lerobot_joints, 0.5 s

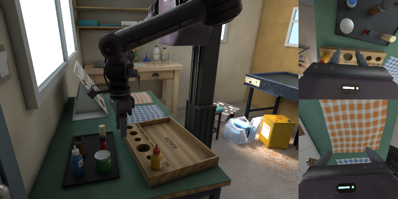R joints 18 70 -56 124 -69 -36 43, 272 -263 100, 0 0 -100, -100 6 0, 110. L joints 66 71 -89 103 -69 -13 127, 405 356 139, 0 0 -100, 12 -99 0, 47. Torso joints 931. Base. Camera 467 934 460, -25 -90 -35, -96 27 0
{"right_j1.pos": 18.5, "right_j2.pos": 70.0, "right_j3.pos": -55.9, "right_j4.pos": 123.9, "right_j5.pos": -69.3, "right_j6.pos": -35.6, "right_j7.pos": 43.1, "right_grip.pos": 100, "left_j1.pos": 65.6, "left_j2.pos": 71.0, "left_j3.pos": -89.2, "left_j4.pos": 102.7, "left_j5.pos": -69.4, "left_j6.pos": -12.5, "left_j7.pos": 126.5, "left_grip.pos": 43, "t1.pos": 931.2, "forward.pos": 0.0, "left.pos": 0.0, "turn_left.pos": 0.0}

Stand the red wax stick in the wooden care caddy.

{"right_j1.pos": 18.4, "right_j2.pos": 70.1, "right_j3.pos": -55.9, "right_j4.pos": 124.2, "right_j5.pos": -69.2, "right_j6.pos": -35.7, "right_j7.pos": 43.2, "right_grip.pos": 100, "left_j1.pos": 67.5, "left_j2.pos": 52.8, "left_j3.pos": -91.4, "left_j4.pos": 89.2, "left_j5.pos": -69.8, "left_j6.pos": -13.4, "left_j7.pos": 131.2, "left_grip.pos": 43, "t1.pos": 930.9, "forward.pos": -0.1, "left.pos": 0.0, "turn_left.pos": 0.0}
